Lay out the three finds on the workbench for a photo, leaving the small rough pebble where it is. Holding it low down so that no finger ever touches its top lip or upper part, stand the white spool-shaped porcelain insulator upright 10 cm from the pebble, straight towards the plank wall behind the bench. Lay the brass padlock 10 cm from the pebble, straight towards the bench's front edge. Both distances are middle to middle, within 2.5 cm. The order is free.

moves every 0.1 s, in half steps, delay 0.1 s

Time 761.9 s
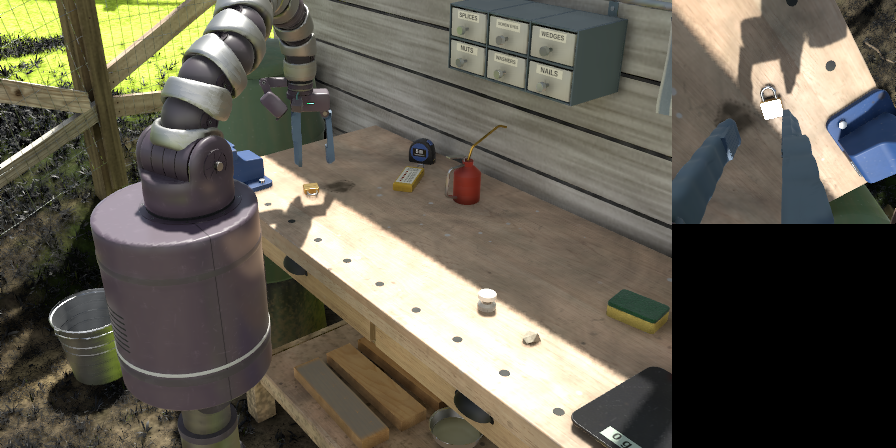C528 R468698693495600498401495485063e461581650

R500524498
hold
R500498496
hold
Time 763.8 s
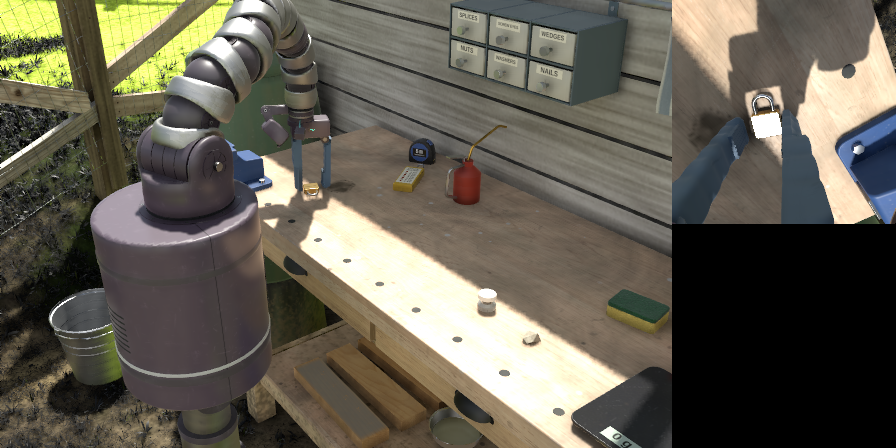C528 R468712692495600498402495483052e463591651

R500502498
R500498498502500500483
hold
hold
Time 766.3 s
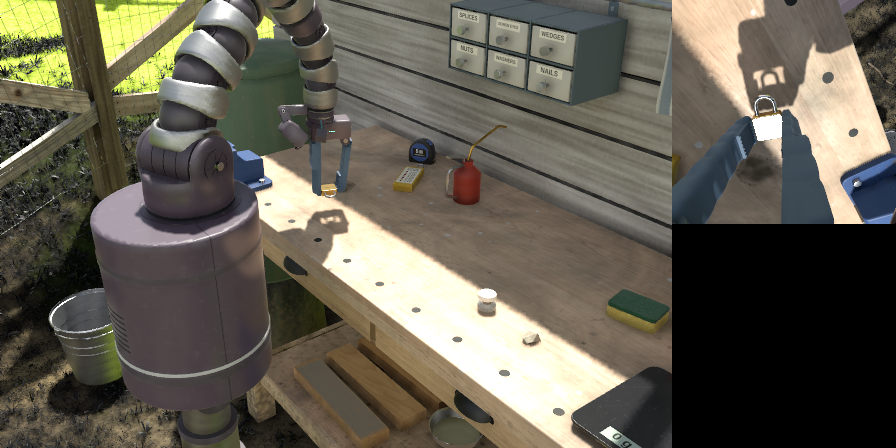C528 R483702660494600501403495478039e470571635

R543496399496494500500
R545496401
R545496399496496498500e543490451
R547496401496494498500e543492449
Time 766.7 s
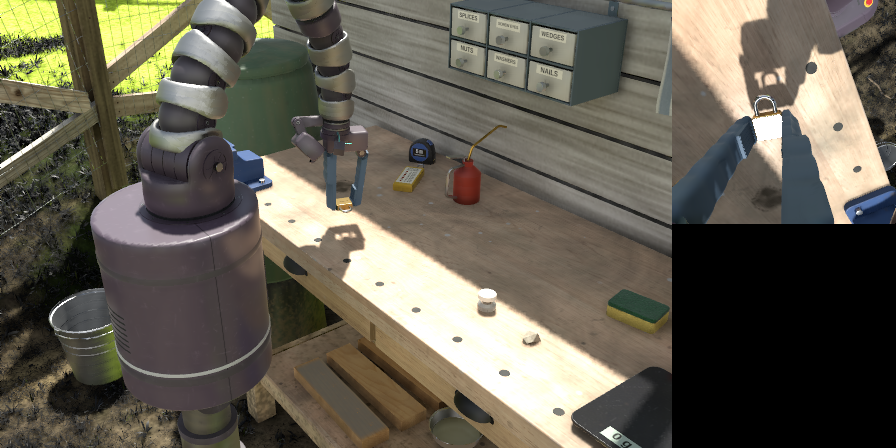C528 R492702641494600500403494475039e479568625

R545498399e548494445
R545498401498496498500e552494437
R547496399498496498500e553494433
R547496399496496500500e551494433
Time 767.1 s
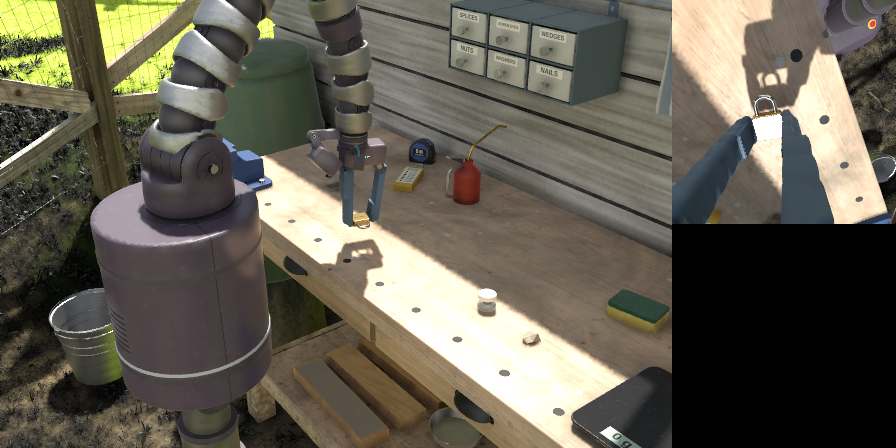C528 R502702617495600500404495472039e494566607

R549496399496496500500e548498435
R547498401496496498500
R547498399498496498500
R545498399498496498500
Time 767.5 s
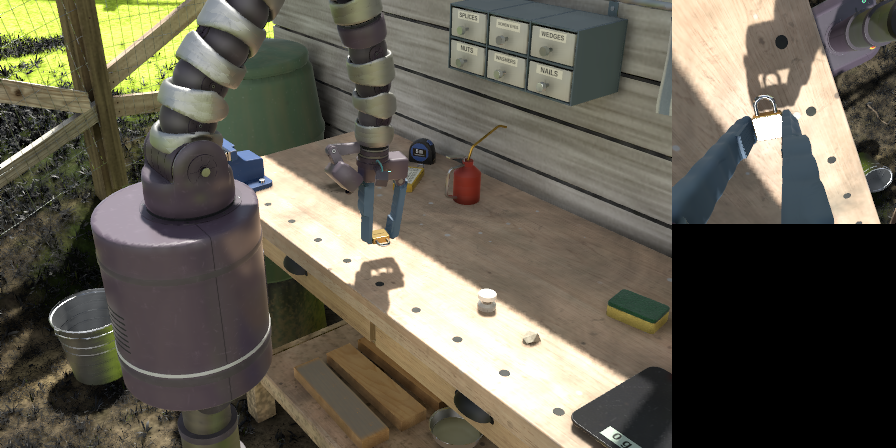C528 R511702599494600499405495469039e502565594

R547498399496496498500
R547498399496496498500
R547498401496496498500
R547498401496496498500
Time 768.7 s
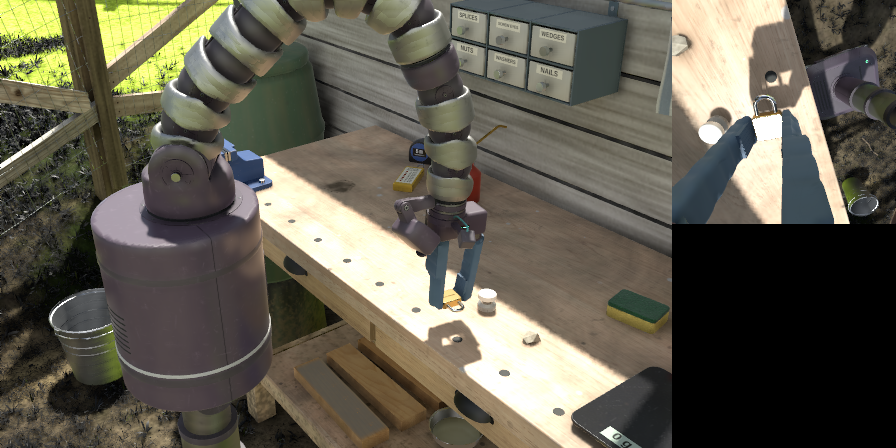C528 R541703534495600499408495461039e524567535

R547498401
R546506409496496498500
R537514420496496498500
R526532446496496498500
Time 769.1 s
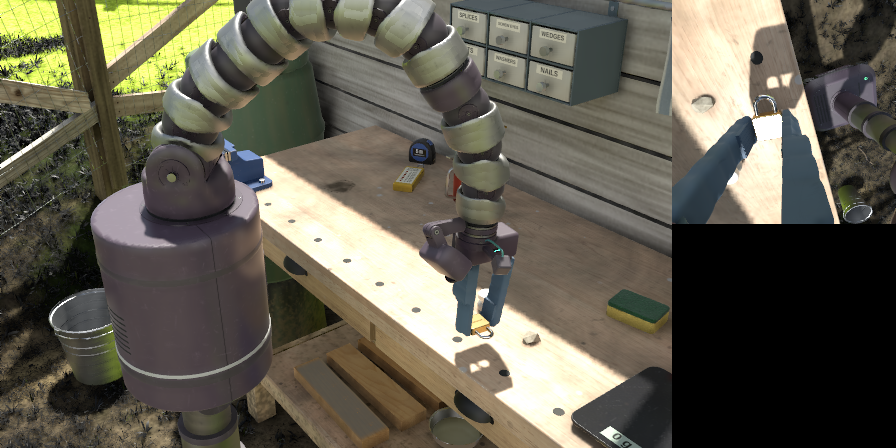C528 R552705512494600499410495457039e527573515

R510546473
R505540490
R500524496498500498515
hold
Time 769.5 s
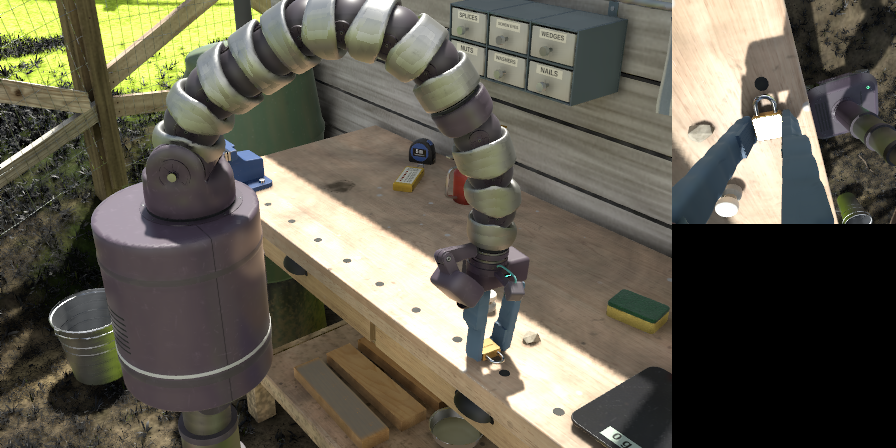C528 R553713509494600498410494456039e530581514

R498500498
R498496500500500498500
hold
hold
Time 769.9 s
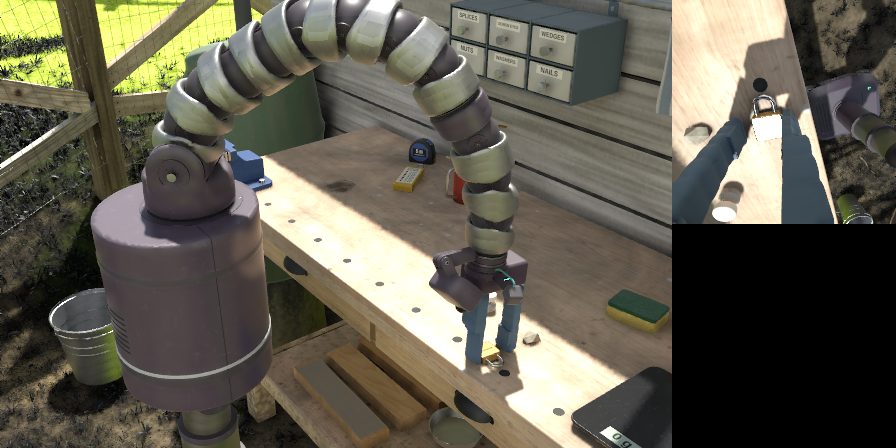C528 R553714509495600498410495456054e530581514

hold
hold
hold
R498498502
R498498504
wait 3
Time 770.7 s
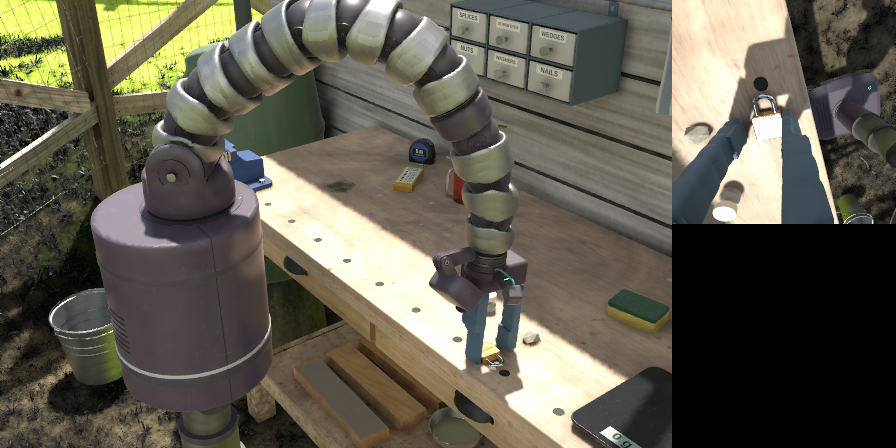C528 R553714509495600498410495456054e530581514

R494478500
R494456500498500498503
R497438510490500495500
R500430524481502491503e486436587
R502436536473502486500e483444629
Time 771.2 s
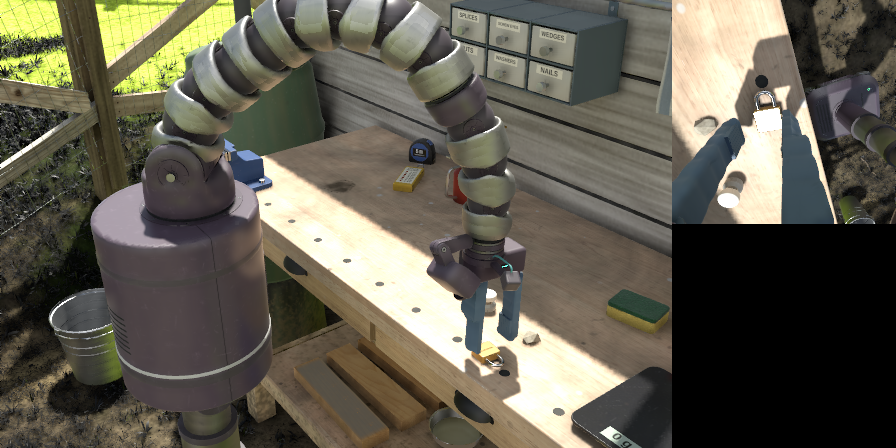C528 R553706510497600495410495456057e528574517

R501452538469502486500e480468651
R503468540469502484500e475496665
R503480542469502482503e467520670
R503486542467502482500
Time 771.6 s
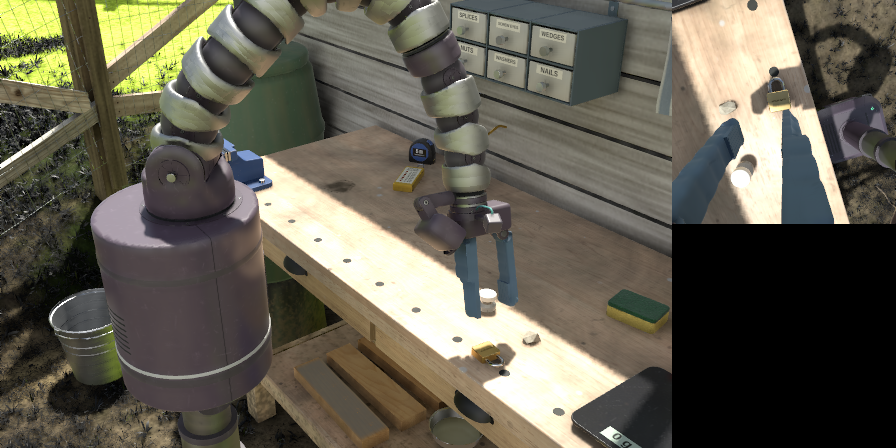C528 R555695521511595470409497458061e521567559

R505486544467502482500
R507486547467502480500
R505486546467500482500
R505488548467500482500
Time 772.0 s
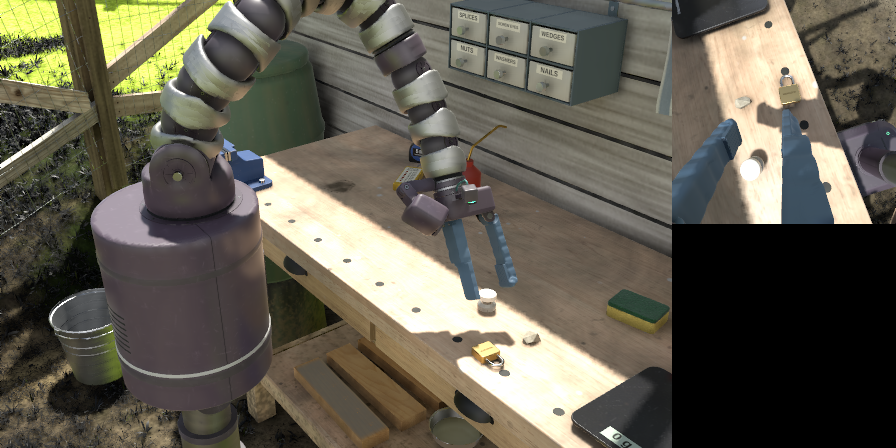C528 R556694530521585451408500460062e511576584

R505490548467500482503e442574582
R503494546467500482500e456570561
R505498542467500482500e481564545
R506508530469500482500e508568529
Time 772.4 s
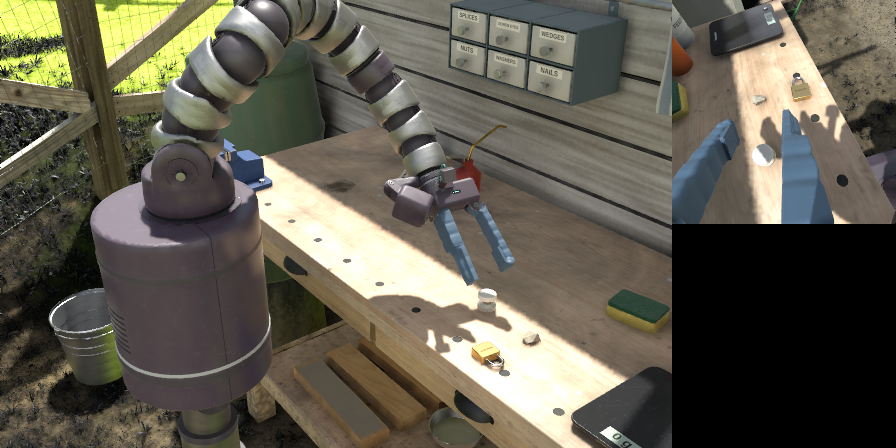C528 R556692542533563430409502459065e496596606

R511518521471500484500e525572512
R511526509477500486500e534570500
R508526495485500489500e534558494
R505516490492500495500
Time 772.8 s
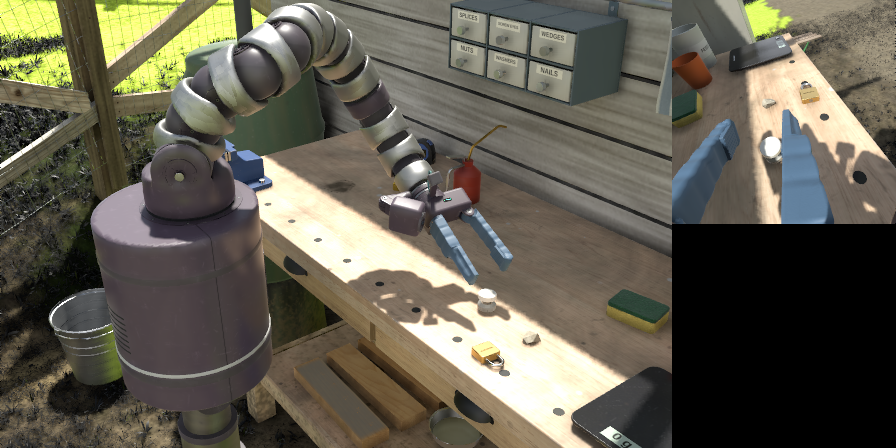C528 R558697546539544419409505459065e502610608

hold
R498498498500498500500
hold
R498496500
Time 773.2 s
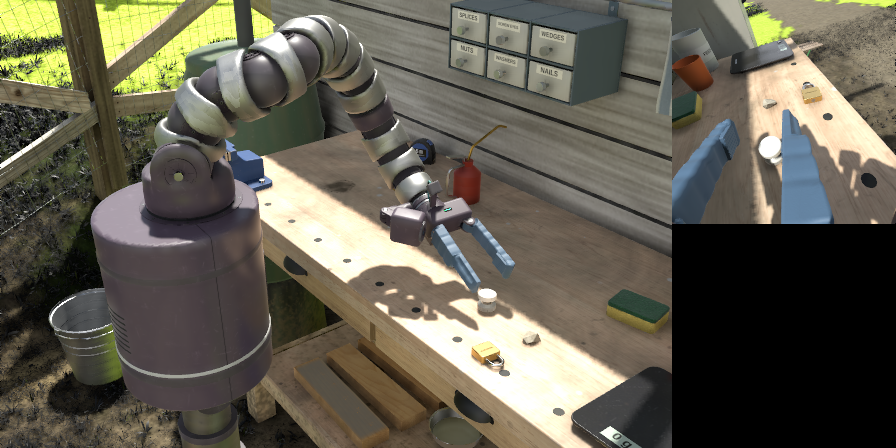C528 R559699545540542419409505458065e503611607

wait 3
R498498498
hold
R498496498
hold
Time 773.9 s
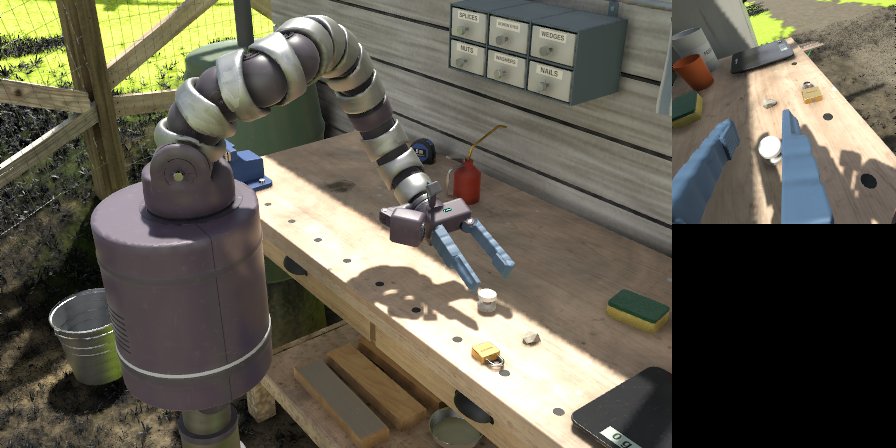C528 R559699545540542419409505458065e502611607

hold
R502514498500500500496e516514499
R506530498500500500489e530526498
R506540498e532532496
R508538499500500500494e530532494
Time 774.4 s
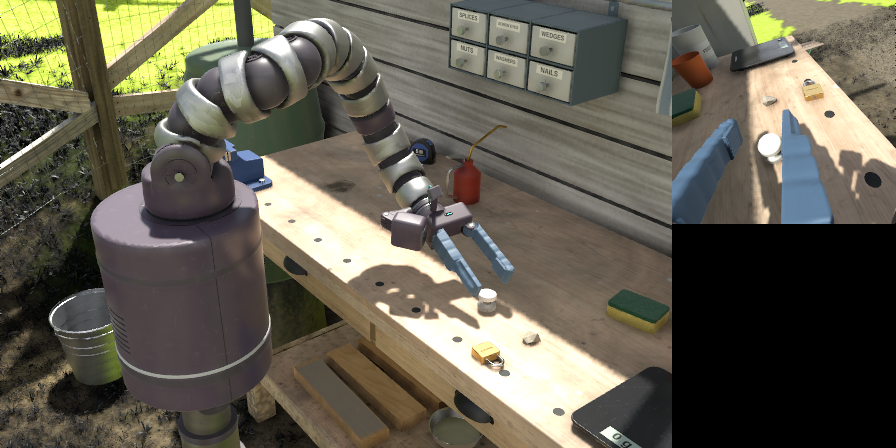C528 R560702545540542419409505458054e506614607

R508532499
R506526496502500500496
R506514498
R504506500
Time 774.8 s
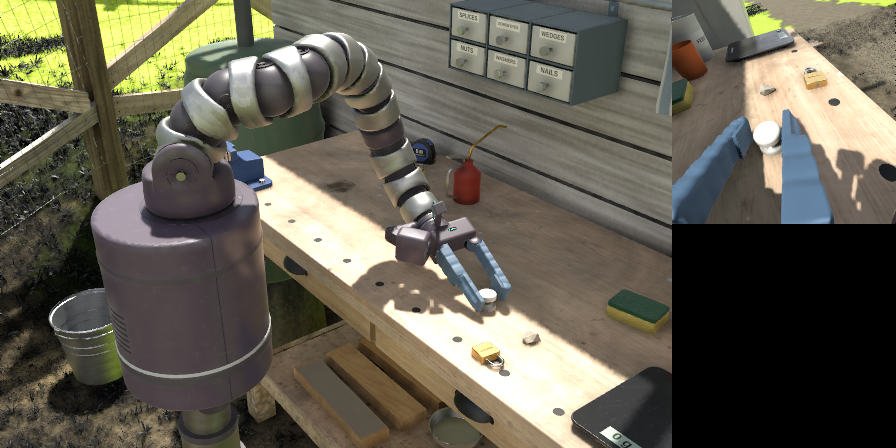C528 R562710544539542418409505459044e511621605

R502504502
R500504500
hold
hold
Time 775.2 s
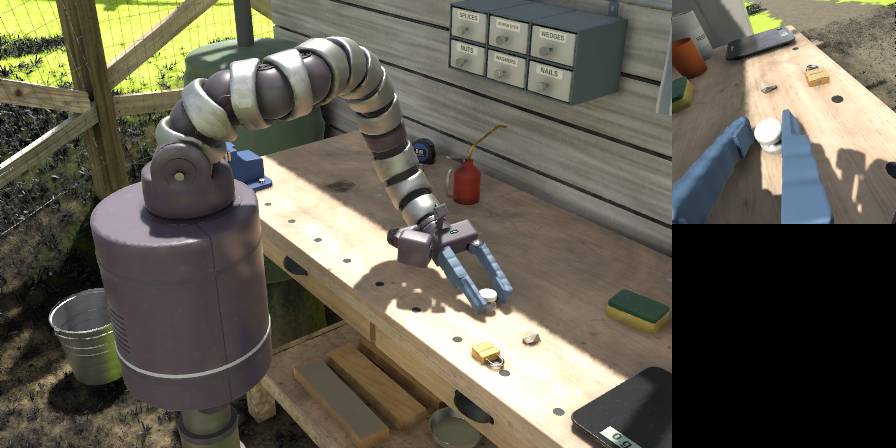C528 R562711544539542418409505459044e512622604

R498504500502498500496
hold
hold
hold
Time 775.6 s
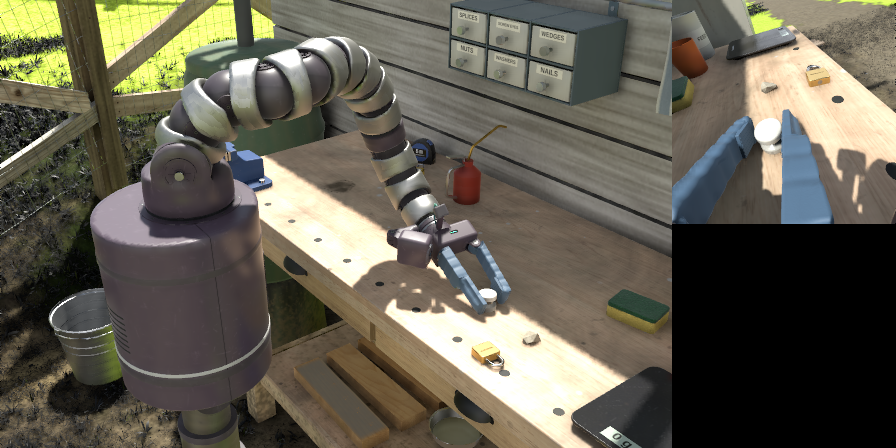C528 R562711544540542418409505458040e512622604

R498504500502500500496
hold
R498504500502500500496
hold
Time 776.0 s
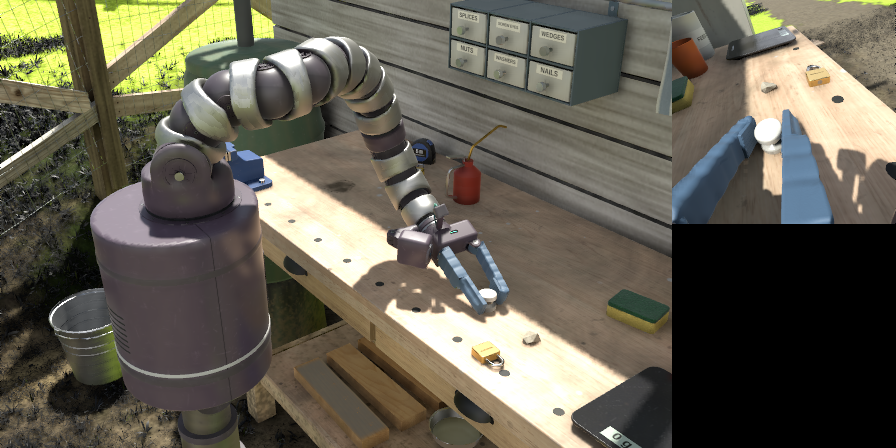C528 R562711544540542418409505459036e512622604

R498500500
R498490500
R498476500
R496458498
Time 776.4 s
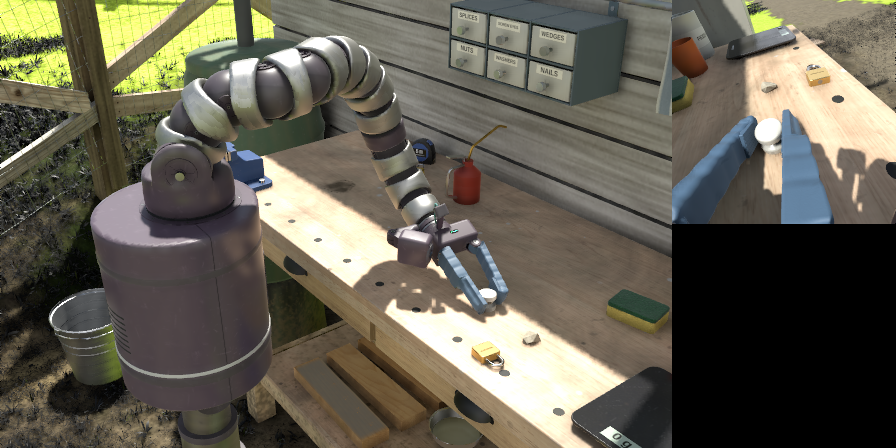C528 R563710544540542419409505459034e512621605

R498454500
R498460502
R498474500
R498486498
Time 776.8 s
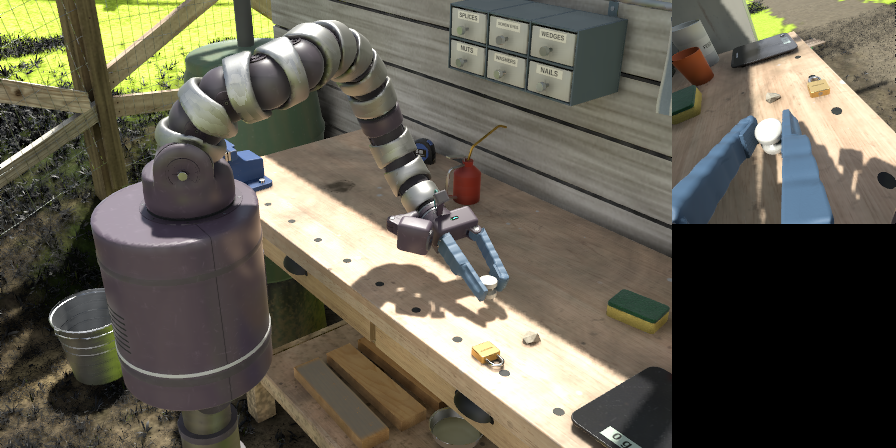C528 R563703545540543419409506458034e509614607

hold
hold
hold
R515488493500496500500
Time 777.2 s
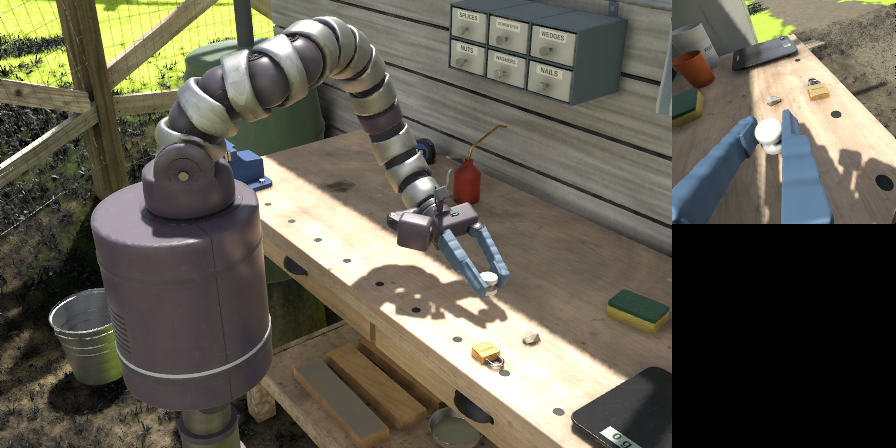C528 R563701544540543419409505458034e509613608

R533478486500488500500
R558478476500480500500
R576484473500470500500
R584492472500466500500e517498459
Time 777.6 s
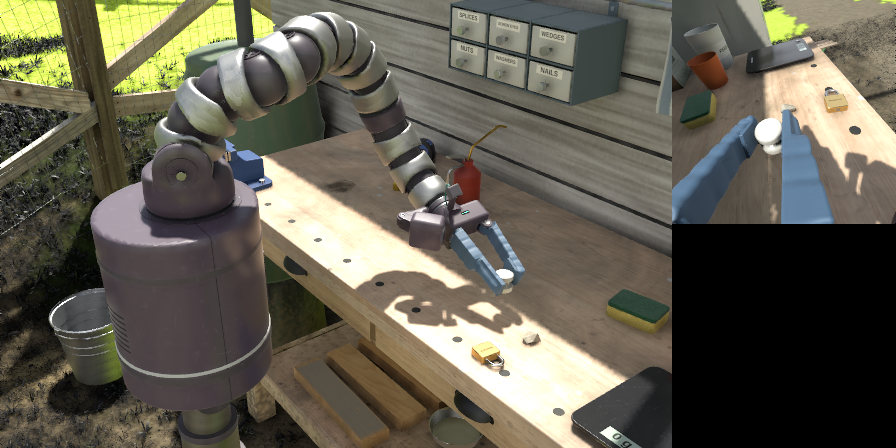C528 R575698540551542425416505446034e510610602

R586496474500464500500e525500454
R582502473500464500500e526506442
R580508473502466500500e529512430
R566520476502472500500e531518432
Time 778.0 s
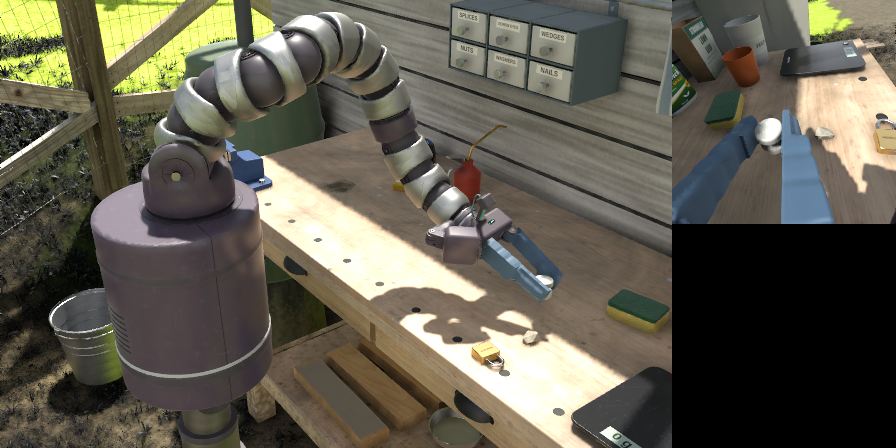C528 R591699534566542438430505429034e515611594

R551530481502478500500e536526438
R535538486500486498500e532536448
R521540491500492498500
R510532497
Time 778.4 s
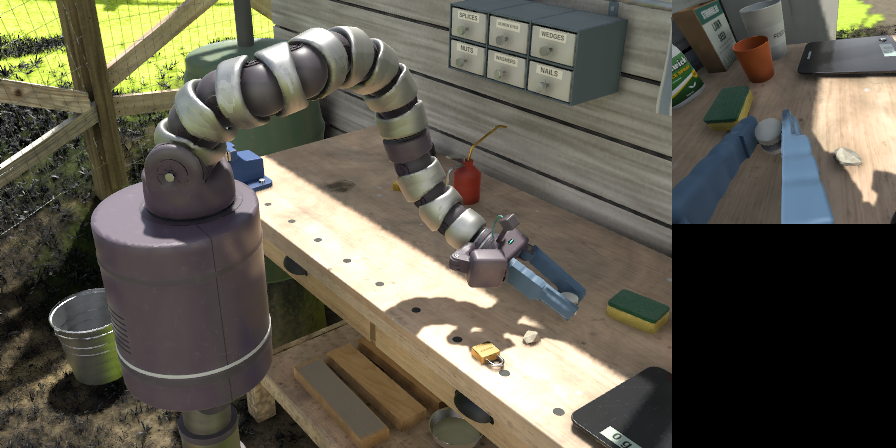C528 R602707530573542446439505421034e523618578

R504518500
R498516502502498500500
R496512502
R496506500
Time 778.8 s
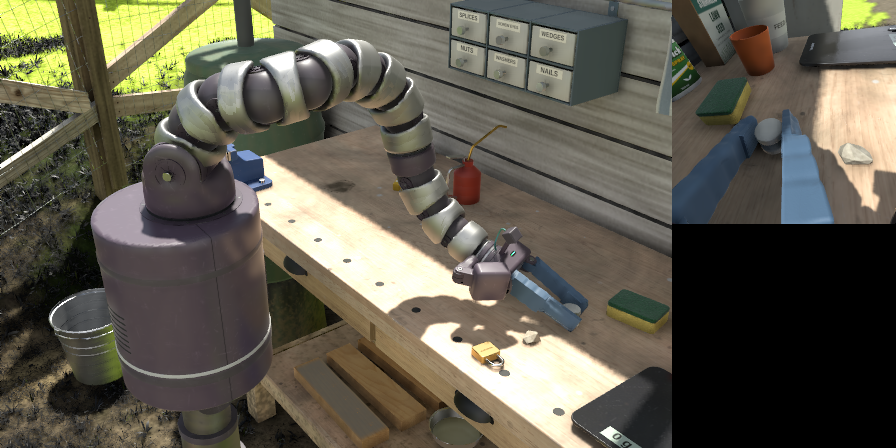C528 R603710530574542447440506420034e525621576

hold
hold
R496506500502500502516
hold
hold
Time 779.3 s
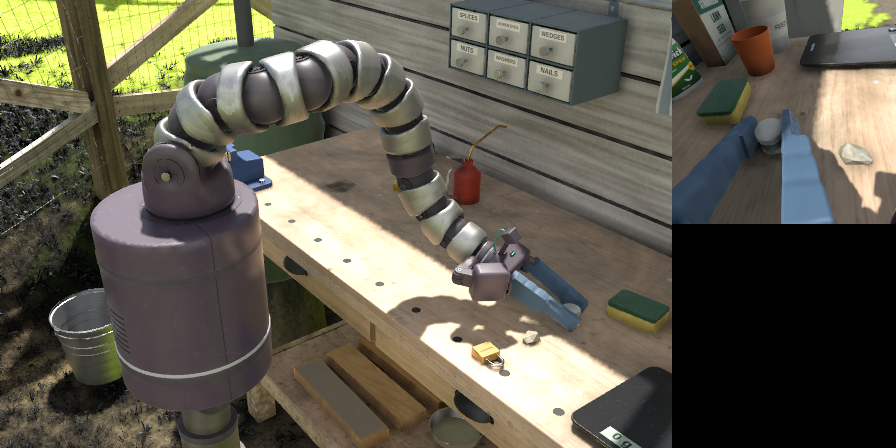C528 R603710530574541447440506420034e524622576

hold
R494502498502500502504
R488494493
R480476495500500500503
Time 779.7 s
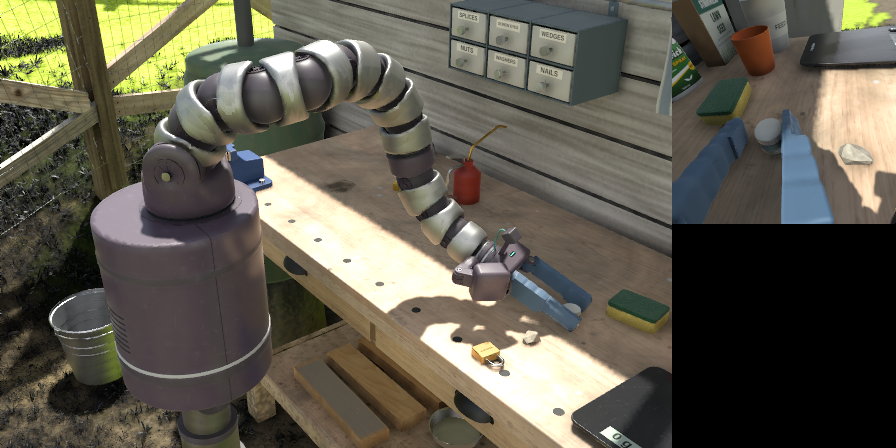C528 R603710530574542448441506420054e524621576

R474452502500502500500
R471434516500502500504
R464422524e461440568
R458424529500502500504
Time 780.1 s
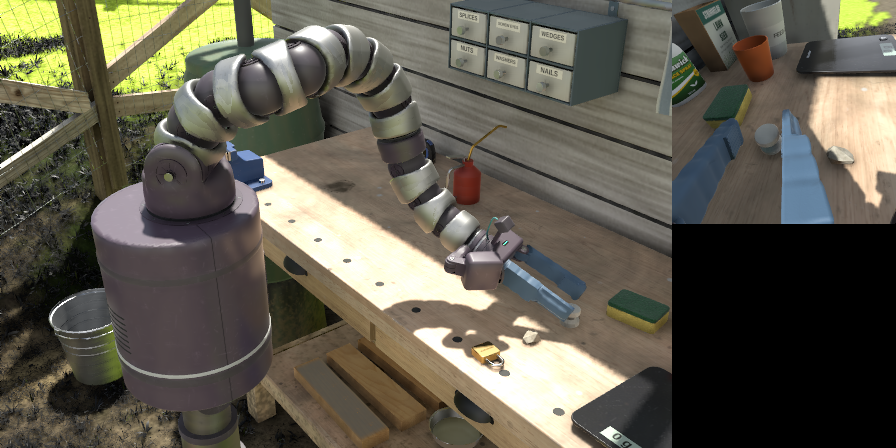C528 R598703530575542449441506419061e518615582

R456420535
R462432532
R468452522498504500500
R483470515
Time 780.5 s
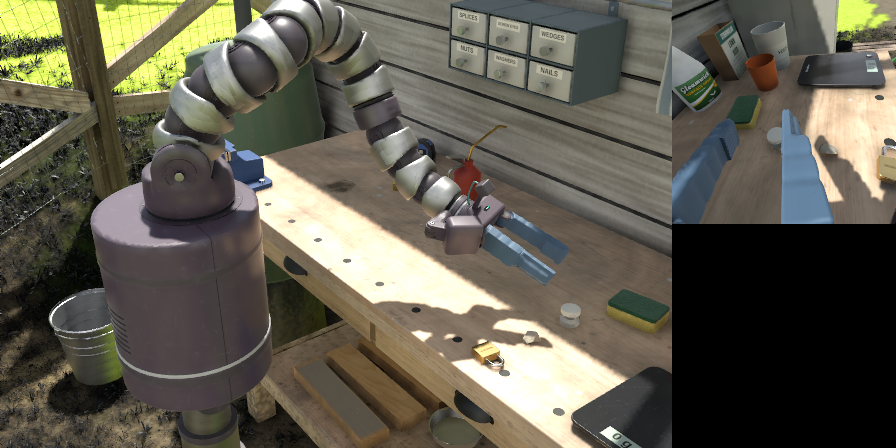C528 R588687537575543449442506419065e503603598

R493486508
hold
hold
hold
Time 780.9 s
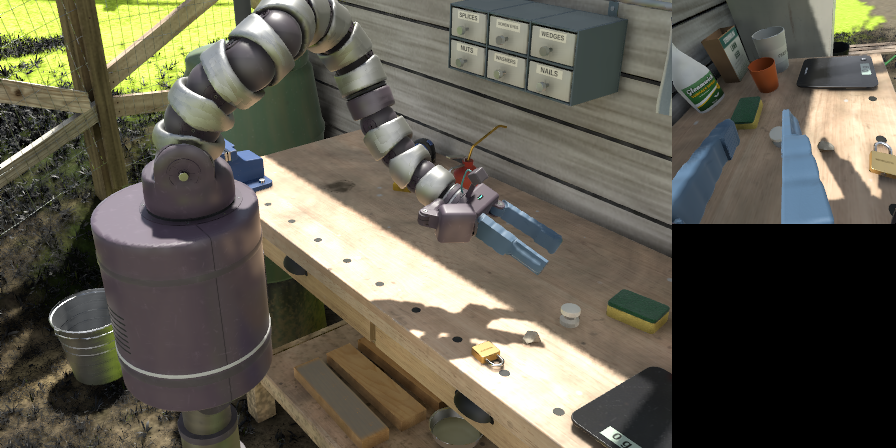C528 R587685538574542448441505420065e503601599

hold
hold
hold
hold
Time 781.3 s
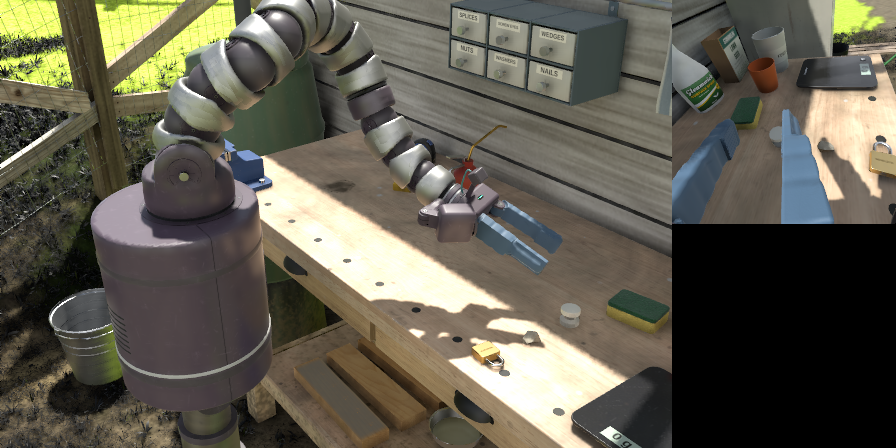C528 R587685538574542448440505420065e503601599

hold
hold
hold
hold
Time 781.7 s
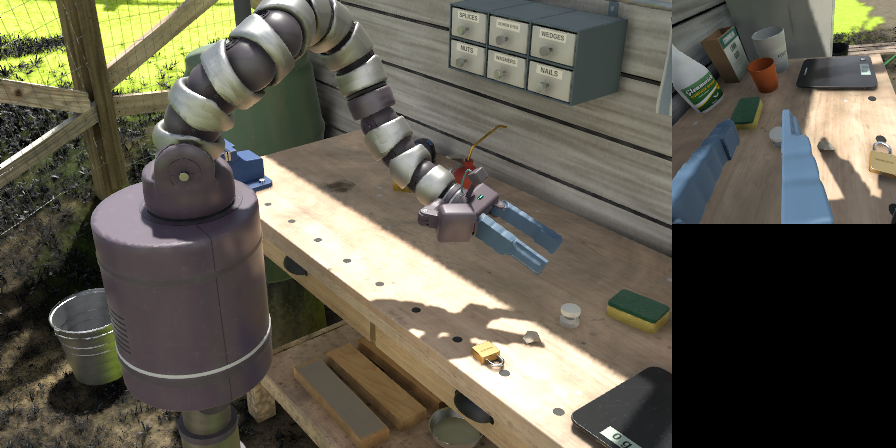C528 R587685538574542448440505420065e503601599

done
